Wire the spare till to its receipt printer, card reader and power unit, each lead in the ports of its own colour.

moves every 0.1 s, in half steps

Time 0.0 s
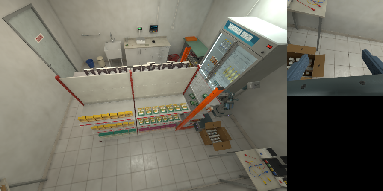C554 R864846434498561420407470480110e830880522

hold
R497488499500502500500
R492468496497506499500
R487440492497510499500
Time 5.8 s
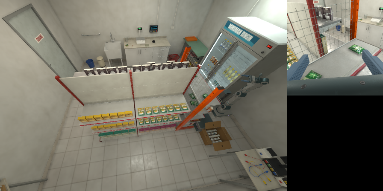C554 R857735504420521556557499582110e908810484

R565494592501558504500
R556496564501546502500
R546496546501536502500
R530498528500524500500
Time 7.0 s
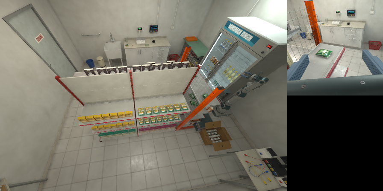C554 R870734523447519583584500554110e908810485

R499502509500500500500 B451500495
B441500494
B436501493
B435501493
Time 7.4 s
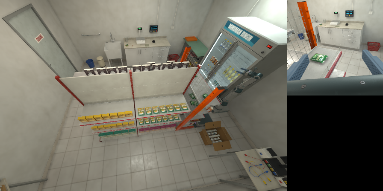C554 R868734546448519583585500553110e906810508

B438501494
B446500497
B456500497
B470500497
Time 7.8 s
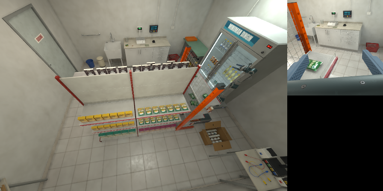C554 R865734570449519584586500552110e903810530

R500498494 B485500498
B494500499
B492500500
B483500500
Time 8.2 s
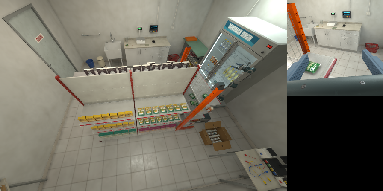C554 R865734573450519584586500551110e902810534

B473500500
B464500500
B457500500
B450500500
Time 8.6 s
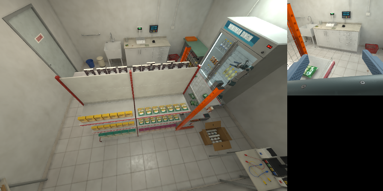C554 R864734587450519584586500551110e901810547

B444500499
B438500499
B433500499
B429500499
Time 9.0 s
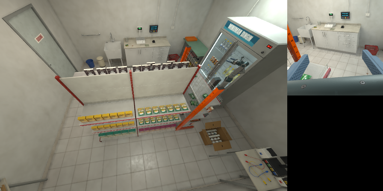C554 R861734611450519584586500551110e899810571

B426500499
B424500499
B423500499
B422500499
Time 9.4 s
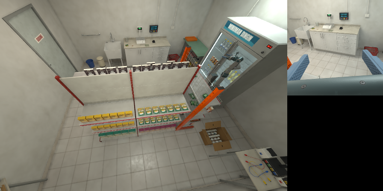C554 R858734641450519585586500551110e896810601

B423500499
B424500499
B427500499
B430500499
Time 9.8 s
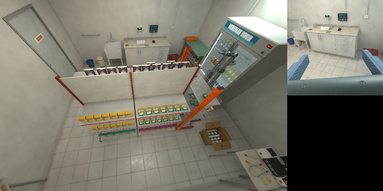C554 R855734672450519585586500551110e893810631

B435500499
B440500499
B447500499
B453500499
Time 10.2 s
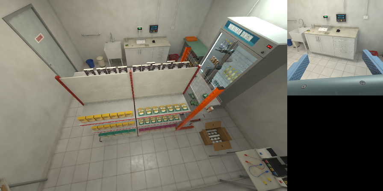C554 R853734696451519585586500550110e890810656

B460500499
B467500499
B476500500
B485500500
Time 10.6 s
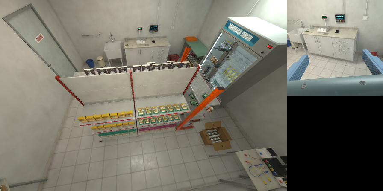C554 R852734711451519585586500550110e889810670

B493500500
hold
hold
hold
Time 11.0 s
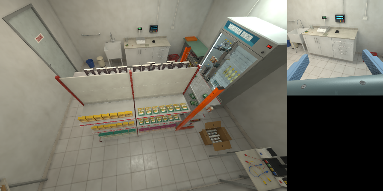C554 R852734712451519585586500550110e889810671

hold
hold
B498500500
B494500500
B488500501
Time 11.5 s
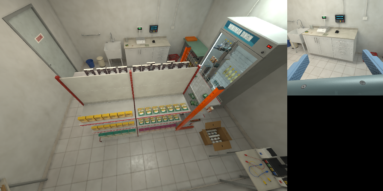C554 R852734712451519585587500550110e889810672

B483500501
B477500501
B473500501
B467500502
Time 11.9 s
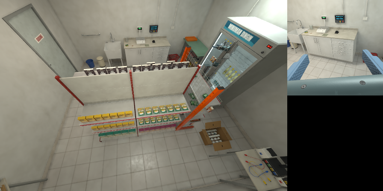C554 R851734720451519585586500550110e888810680

B463500502
B458500503
B454500503
B449500503
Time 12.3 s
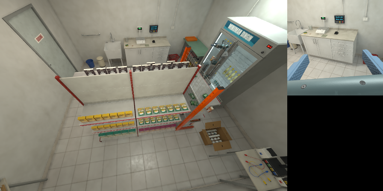C554 R849734736450519585586500551110e887810696

B445500503
B442500504
B438500504
B435500504
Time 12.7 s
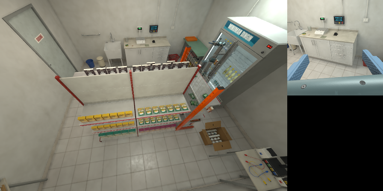C554 R847734759449519584586500552110e884810719

B431500504
B429499504
B426499504
B424500503
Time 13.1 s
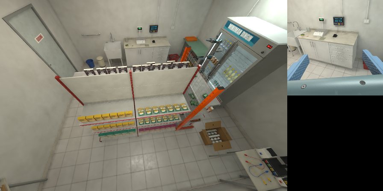C554 R843734787448519583585500553110e881810747

B422500502
B421500504
B420499505
B419499505
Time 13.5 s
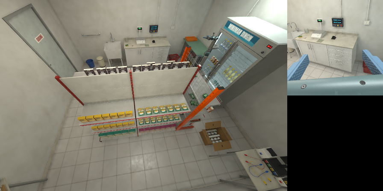C554 R839734818447519583584500554110e877810779

B418500504
B418500503
B419500503
B420499505
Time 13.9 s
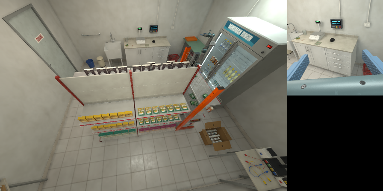C554 R834734850447519582584500554110e873810811

B420500504
B421500504
B423500503
B425499505
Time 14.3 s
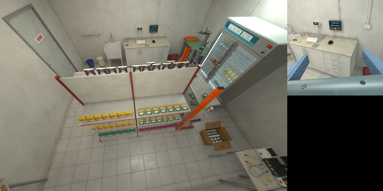C554 R829734881446519582583500555110e868810842

B427499505
B429500503
B432500502
B436500503
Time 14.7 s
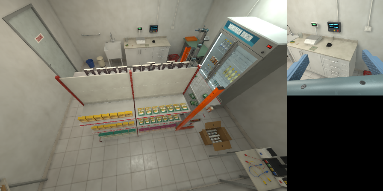C554 R824734909445519581583500556110e864810871

B439500504
B443500503
B446500503
B451500503
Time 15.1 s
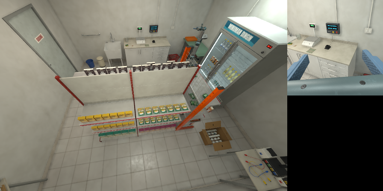C554 R820734931444519581582500557110e860810894

B455500503
B460500503
B465500502
B470500502
